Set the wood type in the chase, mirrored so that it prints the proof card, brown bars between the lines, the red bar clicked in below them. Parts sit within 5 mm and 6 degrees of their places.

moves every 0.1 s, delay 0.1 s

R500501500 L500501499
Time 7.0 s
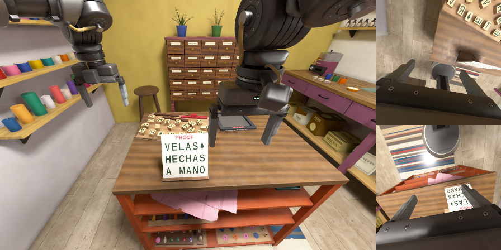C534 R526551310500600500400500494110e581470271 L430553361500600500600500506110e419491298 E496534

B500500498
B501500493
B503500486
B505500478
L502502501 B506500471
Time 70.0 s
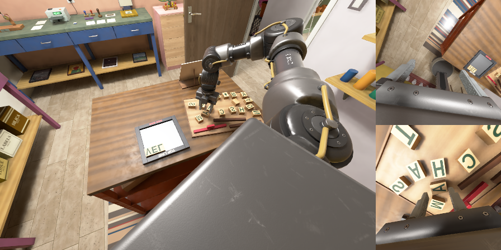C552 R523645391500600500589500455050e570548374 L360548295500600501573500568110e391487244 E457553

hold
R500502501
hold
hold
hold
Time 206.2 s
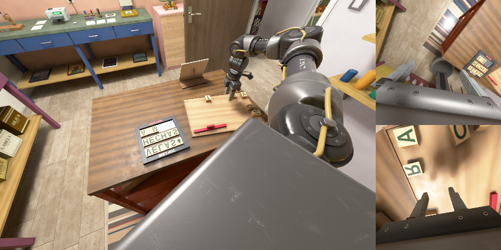C552 R567643420499600500516500401050e582551369 L360548295500600501573500568110e391486243 E457553

R547506527500503499500
R546505527500503499500
R540506524500503499500
R534505522501502499500
R523503516502502499500
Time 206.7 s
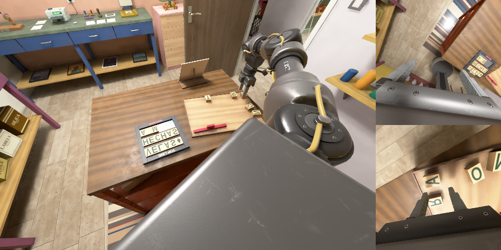C552 R587645430500600500512500401050e571558374 L360547295500600501573500568110e392487244 E457553

R512502511502501499500
R505502507
hold
hold
hold
hold
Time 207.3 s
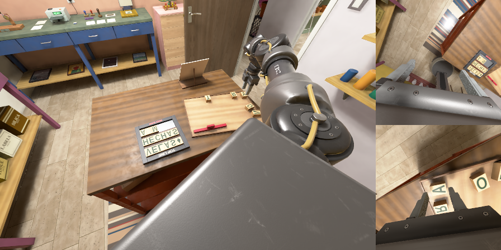C552 R590645432500600502512502401050e569559374 L360547295500600501573500568110e392487244 E457553

hold
hold
hold
R501505504
R500508503500499500500
R500514503
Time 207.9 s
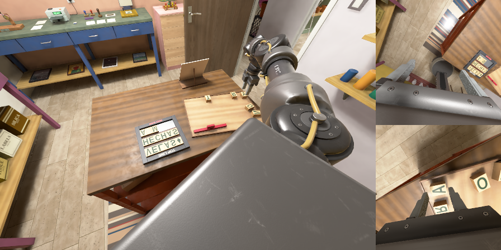C552 R590646432500600502512501401050e570560374 L360547295500600501573500568110e392487244 E457553

R500518504
R501516504
R500511504500500500487
R501506504
R501503504
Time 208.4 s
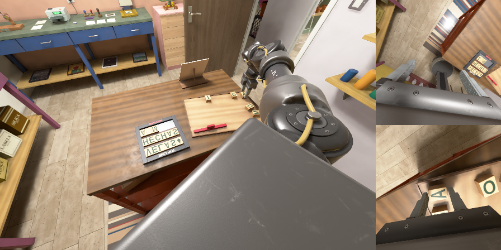C552 R590652432500600502513502401049e569564374 L360547295500600501573500568110e392487244 E457553

R501501504
hold
hold
R501501504499500500491
R501498504
R500493503
